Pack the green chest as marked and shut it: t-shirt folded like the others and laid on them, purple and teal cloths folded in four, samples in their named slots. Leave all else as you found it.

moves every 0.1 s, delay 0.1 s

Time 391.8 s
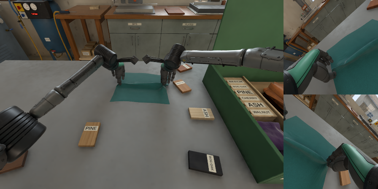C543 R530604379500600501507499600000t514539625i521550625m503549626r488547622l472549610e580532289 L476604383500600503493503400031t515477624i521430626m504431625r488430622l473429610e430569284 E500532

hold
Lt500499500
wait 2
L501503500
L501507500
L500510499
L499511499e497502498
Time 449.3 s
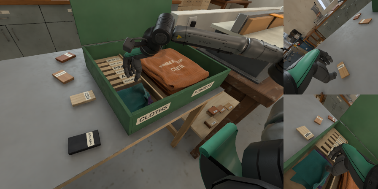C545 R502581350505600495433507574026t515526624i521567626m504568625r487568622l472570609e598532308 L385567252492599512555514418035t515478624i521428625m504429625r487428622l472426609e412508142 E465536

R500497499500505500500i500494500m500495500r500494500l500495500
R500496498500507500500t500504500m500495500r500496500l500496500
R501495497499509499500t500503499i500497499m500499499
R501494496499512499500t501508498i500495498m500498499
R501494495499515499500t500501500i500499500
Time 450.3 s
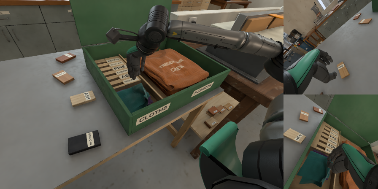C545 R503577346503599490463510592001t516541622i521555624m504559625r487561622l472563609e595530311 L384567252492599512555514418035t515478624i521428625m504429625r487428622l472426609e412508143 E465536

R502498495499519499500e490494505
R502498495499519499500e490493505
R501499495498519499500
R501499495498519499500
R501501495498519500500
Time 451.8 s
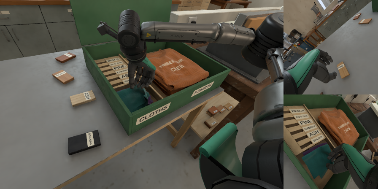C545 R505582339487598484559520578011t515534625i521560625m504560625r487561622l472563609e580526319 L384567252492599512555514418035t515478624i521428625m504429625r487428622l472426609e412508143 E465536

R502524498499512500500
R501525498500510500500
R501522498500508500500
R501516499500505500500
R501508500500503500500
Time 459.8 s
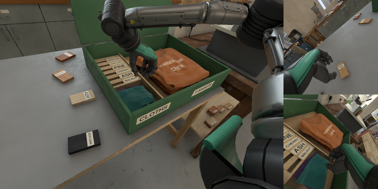C545 R509574347500600500581500559012t515534624i521560625m504560625r487561622l472563609e571515319 L385567252492599512555514418035t515478624i521428625m504429625r487428622l472426609e412508142 E465536

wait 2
Rt500495501i500507502m500497497r500499499
Rt499481503i498522504m501487485r501489492l502495498
Rt500468501i497534501m502482467r502480474l506482487
Rt501464498i496533497m502489459r502481458l507476470
Rt501474497i496524495m501498468r501491459l505482457
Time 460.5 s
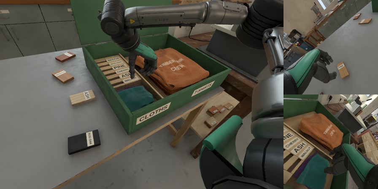C545 R508574347500600500581500559040t515511627i519587628m505543600r489544604l477550601e571515319 L385567252492599512555514418035t515478624i521428625m504429625r487428622l472426609e412508142 E465536

Rt500484497m500501482r501499475l501494466
Rt499492498m500500493r500503490
Rt500496499r500500495
Rr500501496l500500498 B501501500
Rr500500498 B506507500
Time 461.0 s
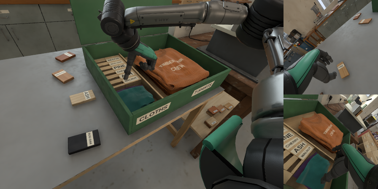C545 R508574347500600500581500559072t515488623i516605624m506544575r490540569l479539561e571515319 L385567252492599512555514418035t515478624i521428625m504429625r487428622l472426609e412508142 E465536

Rr500500498l500500499 B514517500
R498500500500500500500 B524529501
B531537501
B534540501
B531537501
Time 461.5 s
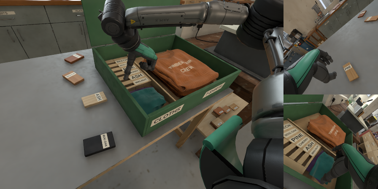C545 R509574347500600500581500559072t515488623i516605624m506544575r490540566l478539560e574515319 L385567252492599512555514418035t515478624i521428625m504429625r487428622l472426609e415508142 E465536

B524529501
B514516500
hold
hold
R504500500
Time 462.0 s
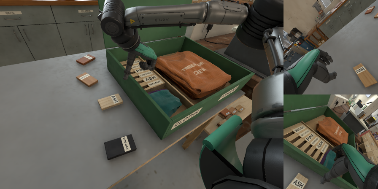C545 R509574347500600500581500559072t515488623i516605624m506544575r490540566l478539560e571515319 L385567251493599512555514418035t515478624i521428625m504429625r487428622l472426609e413508142 E465536

hold
hold
hold
hold
hold
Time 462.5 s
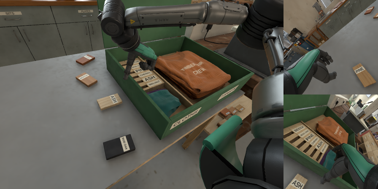C545 R509574347500600500581500559072t515488623i516605624m506544575r490540566l478539560e571515319 L385567251493599512555514418035t515478624i521428625m504429625r487428622l472426609e413508142 E465536

E502499
E517492
E542480
E564470
E568468
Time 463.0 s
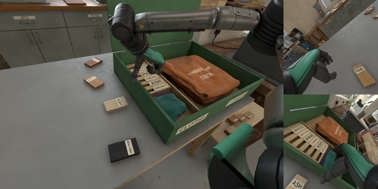C543 R518575346500600500585500552072t515488623i516605624m506544575r490540566l478539560e578516313 L387567261493599512548514414035t515478624i521428625m504429625r487428622l472426609e406509150 E470534

E550476
hold
hold
hold
hold
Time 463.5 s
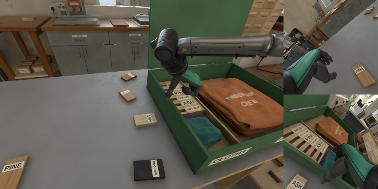C539 R543577340500600500594500534072t515488623i516605624m506544575r490540566l478539560e595518295 L397570283496599513530514406035t515478624i521428625m504429625r487428622l472426609e393511170 E482528

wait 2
R500495500t500503501i500498501 L498500498
R500488500t500508501i500492501e499491497 L496499496
R500479500t500511501i500489501e498485495 L493498493500499500500
R497475502501499501500t499503501i499494501e497484495 L492497491
R490482510504497502500t500507501i500490501m500500498r500500498l500500499 L489498488500498500500
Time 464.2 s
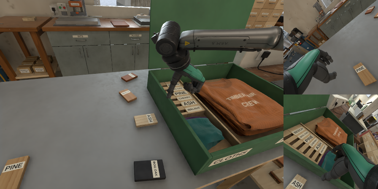C539 R543571340500600500594500534058t516497624i516596625m506544575r490540566l478539560e595515294 L395569281496599513530514406035t515478624i521428625m504429625r487428622l472426609e394510169 E482528

R481492519508496503500t500504500i500498500m500500499r500500499l501500500 L487498487
R476501525510495504500t500506500i500494500l501500499 L485498486500498500500
R474504526511494504500t500510500i500490500m500500497r500500498l501501498 L484497486500498500500
R473506525511494505500t500499500i500502500m500500501r500500501l500500501 L485497485
R472507524511494505500t500497499l500500501 L485497484500498500500
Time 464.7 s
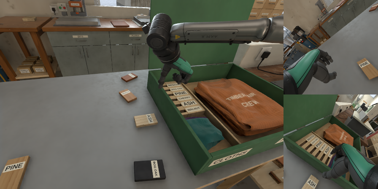C539 R533569350494599514591500541044t515505625i515585626m506544572r490540564l479539558e589512296 L388568275496599514533514407035t515478624i521428625m504429625r487428622l472426609e400507163 E482528

R472508523511494506500 L485497484
R472509522511494506500 L484497484499498500500
R471510522511494506500 L484497485499498500500
R471512521511494506500 L484497485
R471513520510494506500 L485498485500498500500
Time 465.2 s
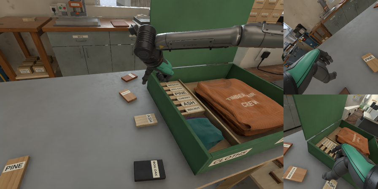C539 R518573363482594530587500550053t515500624i515593626m506543574r490540566l479539560e582514301 L381567267495599513536514408035t515478624i521428625m504429625r487428622l472426609e405506157 E482528

R471514519510494506500 L485497484
R471515518510494506500 L485497484500498500500
R471517517510494506500 L484497484500498500500
R474522515508495506500 L484497485500498501500
R478527512507496506500 L484497485500498500500
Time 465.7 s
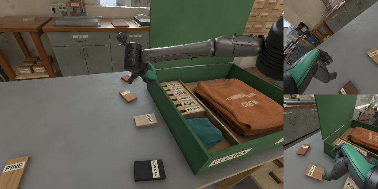C539 R503581372470586542581500559053t515500624i515593626m506543574r490540566l479539560e573519305 L373566259495599513539514409035t515478624i521428625m504429625r487428622l472426609e410508152 E482528

R486533507505497504500 L485497485499498500500
R493536503 L486497486499498500500
R499535501 L488498488
R500530500 L490498490500499500500
R500523499 L493498492500499500500
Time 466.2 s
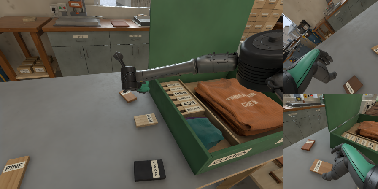C539 R498597375465582545579500561053t515500624i515593626m506543574r490540566l479539560e568527308 L366565253494599513541514410035t515478624i521428625m504429625r487428622l472426609e412510149 E482528

R500516499 L495499494
R501509500 L497499497
hold
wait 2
R499501499
R498504498
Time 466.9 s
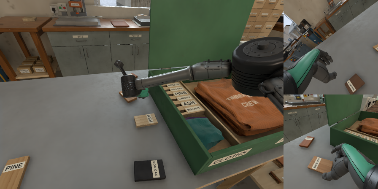C539 R498603375465582545579500561053t515500624i515593626m506543574r490540566l479539560e566531309 L364564251494599512542514410035t515478624i521428625m504429625r487428622l472426609e413511148 E482528

R497507497
R497509497
R498510498
R498510499500499500500
R499510499
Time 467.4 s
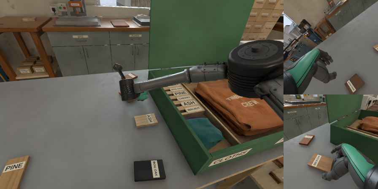C539 R496607374465582545579500561053t515500624i515593626m506543574r490540566l479539560e565533309 L364564251494599512542514410035t515478624i521428625m504429625r487428622l472426609e413511148 E482528

R500511499
R501510500
R500507500
R500503500
hold
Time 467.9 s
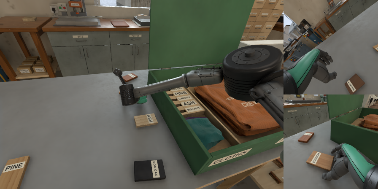C539 R496611374465582545579500562053t516500624i515593626m506543574r490540566l479539560e564535309 L364564251494599512542514410035t515478624i521428625m504429625r487428622l472426609e413511148 E482528

hold
R500502500t499504500i500498499
Rt499506500i499496499
Rt499507500i499495500
Rt499507500i500493500
Rt499507500i500493500
Rt499506500i500494500
Rt499506500i500493500
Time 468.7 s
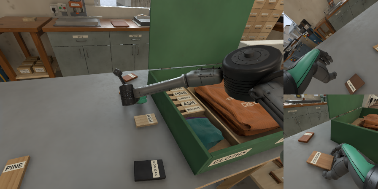C539 R496611374464582545579500562044t517506624i515587625m506543574r490540566l479539560e564535310 L364564251494599513542514410035t515478624i521428625m504429625r487428622l472426609e413511148 E482528

Rt498506500 L500500500
Ri499494500
Rt498505500i499495500
Ri499495500
Rt499504500i500495500
Ri500496500
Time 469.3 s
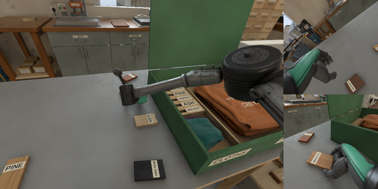C539 R496611374465582545579500562035t516512624i515579625m506543574r490540566l479539560e564535310 L364564251494599513542514410035t515478624i521428625m504429625r487428622l472426609e413511148 E482528

Rt499514499i501487499m500500498r500500498l500500498
Rt500524497i502478496m500500497r500500497
Rt501527495i503475494m500500497l501500497
Rt501528495i503473494m500500497r500500497
Rm500500497r500500497l501501497
Rt500527494m500500497
Rm500500497r500500497l500500498
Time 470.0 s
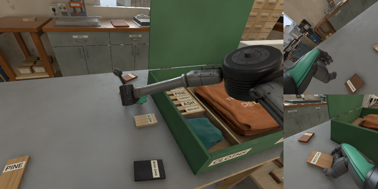C539 R496611374464582545579500562032t517514625i516577625m506544569r490540561l479540555e564535310 L364564251494599513542514410035t515478624i521428625m504429625r487428622l472426609e413511148 E482528

Rm500500497l500500498
Rm500500497r500501497l500500498
R500499500
R501494500m500500497r500501498l500501498
R501486500
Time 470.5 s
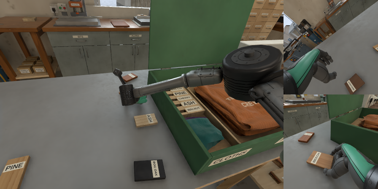C539 R496611374465582545579500562032t516514624i515578625m506544565r490541558l479540553e564535309 L364564251494599512542514410035t515478624i521428625m504429625r487428622l472426609e413511148 E482528

R500478500
R500474500t502527495m500501499r499501499l500501499
R500474499e504485498
R500477500
R500480500r500501499
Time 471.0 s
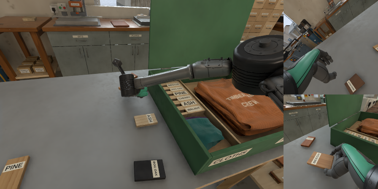C539 R496600374465582545579500562032t515514624i515578625m506545563r490542556l478542551e566530309 L364564251494599512542514410035t515478624i521428625m504429625r487428622l472426609e413511147 E482528

R500486500
R500493500
hold
hold
hold
Rt503527494r500501500
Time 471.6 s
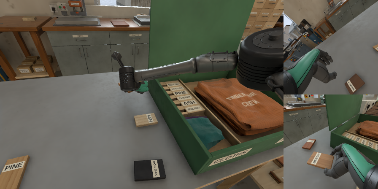C539 R496595374465582545579500562032t515514624i515578625m506545563r490543556l478542551e567527308 L364564250494599512542514410035t515478624i521428625m504429625r487428622l472426609e413511147 E482528

R500499499
R500493500
R500486500
R500476500
R500468499
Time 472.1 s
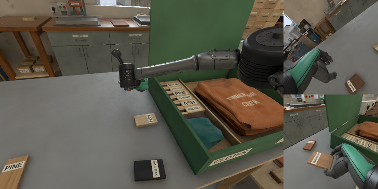C539 R496592374465582545579500562032t516514624i515578625m506545563r490543556l478542551e567526307 L364564250494599512542514410035t515478624i521428625m504429625r487428622l472426609e413511147 E482528

R501461500500501500500
R504457500500502500500
R515460498498506499500
R527468496496511497500
R536480494494515496500
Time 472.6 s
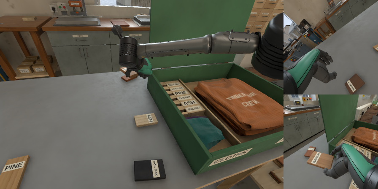C539 R500573373468583545582500557032t516514624i515578625m506545563r490543556l478542551e571518305 L364564250494599512542514410035t515478624i521428625m504429625r487428622l472426609e413511147 E482528

R539490492494518496500e509492495
R539496489493519496500e508492495
R538497487493519497500e509496496
R537496485492518497500e511498496
R535497484492519497500
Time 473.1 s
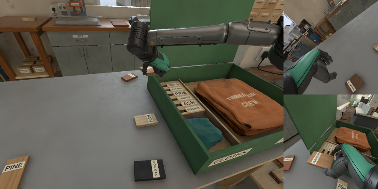C539 R519569368486589543595500531032t516514624i515578625m506545563r490543556l478542551e576515303 L364564251494599512542514410035t515478624i521428625m504429625r487428622l472426609e413511147 E482528

R533496482492519498500
R530497481492519498500e507494495
R528496479492519499500e506491494
R526496478492519499500e507497496
R523495478492519500500e509501497
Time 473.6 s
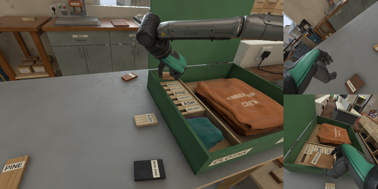C539 R535567358500595532600500499032t516514624i515578625m506545563r490543556l478542551e581512300 L364564250494599512542514410035t515478624i521428625m504429625r487428622l472426609e413511147 E482528

R521496478492518500500e506496496
R518496477492519501500e502486493
R516496476492519501500e501481490 L500500500500499500500
R513495476492519502500e500481490 L500500500
R511495477492518502500e500484491
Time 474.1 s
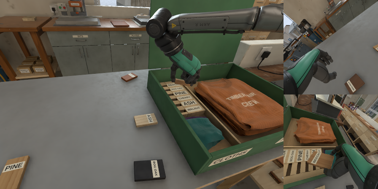C539 R545565346506598518595500468032t516514624i515578625m506545563r490543556l478542551e584508297 L364564251494599512543514411035t515478624i521428625m504429625r487428622l472426609e413511148 E482528

R508496478492518503500e500486492
R506496479493518503500e499488493
R503496480493519504500e501490493
R501496480493519504500e502493494
R498496482493518505500e503496496
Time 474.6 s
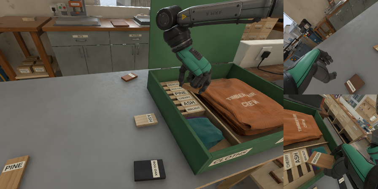C539 R548563335504600504580499440032t516514624i515578625m506545563r490543556l478542551e584502293 L364564251494599512543514411035t515478624i521428625m504429625r487428622l472426609e413511148 E482528

R497496483494518505500e505499497
R495496485494518505500
R493496487495518506500
R491497489495518506500
R490497491495518506500e511512502
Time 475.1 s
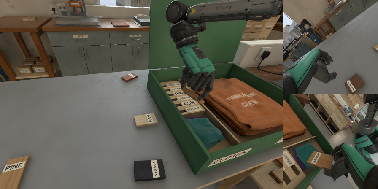C539 R545562327494600494558499419032t516514624i515578625m506545563r490543556l478542551e587501291 L364564251494599512543514411035t515478624i521428625m504429625r487428622l472426609e413511148 E482528

R489497493496518507500e513516503
R488497496496518507500e512513501
R487497498497518507500e508508500
R485497500497518508500e509510500
R485498503498518508500e510513501
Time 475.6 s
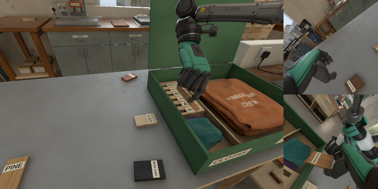C539 R538560324481598491530498405032t517514624i515578625m506545563r490543556l478542551e592506292 L364564251494599512543514411035t515478624i521428625m504429625r487428622l472426609e413511148 E482528

R486498506498518508500
R486498508499518508500
R486498510500518508500e508509499
R486498513500518508500e509512499
R487498515500518508500e508512500
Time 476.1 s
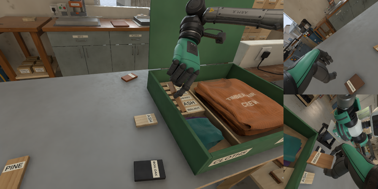C539 R530559328466594498500498400032t517514624i515578625m506545563r490543556l478542551e596511292 L364564251494599512543514411035t515478624i521428625m504429625r487428622l472426609e413511148 E482528

R488498518501518508500
R489498520502518508500
R490499522502518508500
R491499524503518508500
R493498527503519507500e507511499
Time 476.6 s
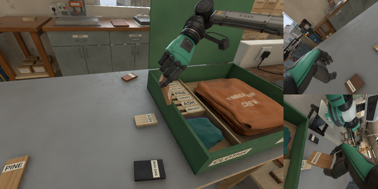C539 R524558339455588512469497405032t517514624i515578625m506545563r490543556l478542551e599516292 L364564251494599513543514411035t515478624i521428625m504429625r487428622l472426609e413511148 E482528

R495498528504519507500
R497499530504518507500
R499499531505518507500
R501498533505518507500
R503498534506518506500
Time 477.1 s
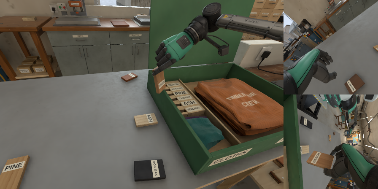C539 R522557354452581532441497419032t517514624i515578625m506545563r490543556l478542551e601520291 L364564251494599512543514411035t515478624i521428625m504429625r487428622l472426609e413511147 E482528

R506499535506518506500
R508499536506518505500
R511500536506518505500
R513501536507518505500
R517503536507519504500e504503498
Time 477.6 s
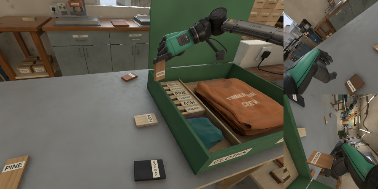C539 R526557373458573554419497441032t517514624i515578625m506545563r490543556l478542551e603522291 L364564251494599512543514411035t515478624i521428625m504429625r487428622l472426609e413511147 E482528

R519505537508519504500e504502497
R521508536508518503500
R522513533507517503500
R517523523505512502500
R510533513503507501500
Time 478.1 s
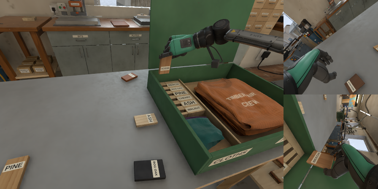C539 R536560392473563573405497468032t517514624i515578625m506545563r490543556l478542551e604524290 L364564251494599512543514411035t515478624i521428625m504429625r487428622l472426609e413511148 E482528

R504537505
R501535501
R500528499
R499519499501500500500
R499510499
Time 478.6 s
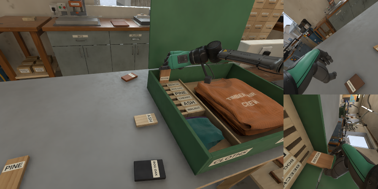C539 R538577394475562575404497471032t517514624i515578625m506545563r490543556l478542551e605531291 L364564251494599512543514411035t515478624i521428625m504429625r487428622l472426609e413511147 E482528

R500504499
hold
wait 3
R499499500
hold
hold
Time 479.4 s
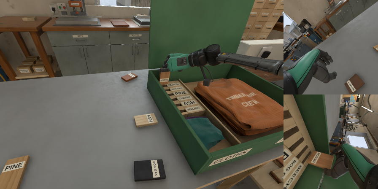C539 R538578394475561575404497471032t517514624i515578625m506545563r490543556l478542551e605532292 L364564251494599512543514411035t515478624i521428625m504429625r487428622l472426609e413511148 E482528

hold
R500501499
R500503499502500499500
R500505499503500499500
R500506500503499499500
R500507500503499499500
